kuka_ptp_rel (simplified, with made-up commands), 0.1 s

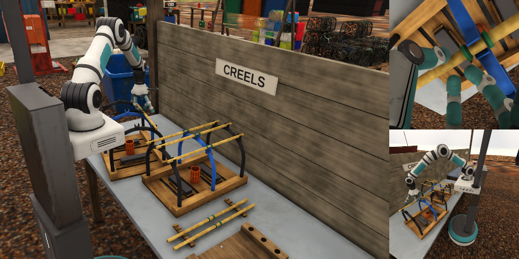R joints -38 50 80 -1 50 -124, 555 384 286, -1 -2 -100, -95 30 0, 24, tips 0 -20 147, 112 -36 130, 12 16 147, -12 16 147, -110 -36 131. Torso joints 871. Base. Camera -328 -1001 967, 62 64 -45, 73 -68 3

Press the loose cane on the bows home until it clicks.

PTP_REL {A1 0.09, A2 -0.44, A3 0.31, A4 0.19, A5 -0.10, A6 -0.44}
GRIP(24.0)
SET_little({little_x -0.7, little_y 0.0, little_z -1.0})
